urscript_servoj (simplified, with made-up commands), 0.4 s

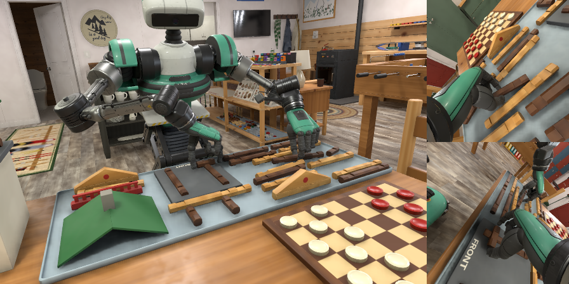R joints 72 38 -60 94 92 -74 -45, 522 -61 32, -1 0 -100, 0 100 0, 44, tips 15 6 125, 15 86 126, 6 44 67, -10 42 59, -22 41 53. L joints 53 45 -38 104 41 -73 28, 602 200 22, 1 0 -100, -98 19 0, 5, tips 15 -32 124, 16 -61 125, 6 -44 71, -10 -40 63, -21 -39 56. Torso joints 152. Base. Camera 1216 -326 340, -88 36 -32, 40 91 -6
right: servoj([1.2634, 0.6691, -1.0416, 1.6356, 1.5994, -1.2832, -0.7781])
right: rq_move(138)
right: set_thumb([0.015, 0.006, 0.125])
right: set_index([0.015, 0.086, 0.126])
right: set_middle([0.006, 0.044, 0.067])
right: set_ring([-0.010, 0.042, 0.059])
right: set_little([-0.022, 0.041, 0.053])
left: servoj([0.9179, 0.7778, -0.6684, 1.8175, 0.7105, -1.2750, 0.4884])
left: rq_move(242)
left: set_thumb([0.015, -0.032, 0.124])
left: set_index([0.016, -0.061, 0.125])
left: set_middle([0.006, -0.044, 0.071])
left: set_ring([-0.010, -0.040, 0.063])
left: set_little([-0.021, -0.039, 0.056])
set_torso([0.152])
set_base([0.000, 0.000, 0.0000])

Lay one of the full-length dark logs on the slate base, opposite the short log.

right: servoj([1.2645, 0.6688, -1.0414, 1.6352, 1.5993, -1.2842, -0.7778])
right: set_index([0.014, 0.086, 0.126])
right: set_middle([0.006, 0.044, 0.074])
right: set_ring([-0.010, 0.041, 0.064])
right: set_little([-0.021, 0.039, 0.059])
left: rq_move(255)
left: set_thumb([0.016, -0.041, 0.122])
left: set_index([0.017, -0.053, 0.123])
left: set_middle([0.006, -0.044, 0.066])
left: set_ring([-0.010, -0.041, 0.058])
left: set_little([-0.021, -0.040, 0.053])
set_base([0.000, 0.000, -0.0003])
